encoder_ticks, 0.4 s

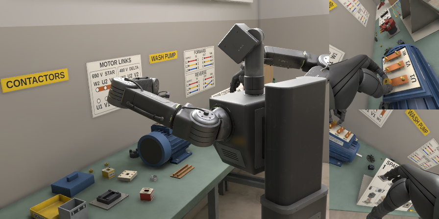R joints 170 74 -133 134 -84 81 -124, 382 -265 302, 0 0 -100, 100 0 0, 81, tips 13 -10 103, 18 89 104, 3 90 105, -11 90 102, -24 88 86. L joints 114 31 -110 90 104 -48 11, 579 52 199, -1 1 -100, -69 72 2, 5, tips 13 -27 104, 13 -52 105, 5 -37 55, -8 -34 50, -17 -33 44. Torso joints 641. Base. Camera -687 822 599, 82 -52 -23, -55 -84 -7
3979,2891,530,3578,1097,2972,633,81,13,-10,103,18,89,104,3,90,105,-11,90,102,-24,88,86,3341,2406,796,3073,3229,1505,2169,5,13,-27,104,13,-52,105,5,-37,55,-8,-34,50,-17,-33,44,641,0,0,2048

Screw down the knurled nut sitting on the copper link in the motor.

3980,2889,531,3576,1099,2973,632,81,13,-10,103,18,89,104,3,90,105,-11,90,102,-24,88,86,3183,2312,990,2750,3527,1173,1331,0,14,-39,100,15,-40,101,5,-38,53,-8,-35,48,-17,-34,44,640,0,0,2048
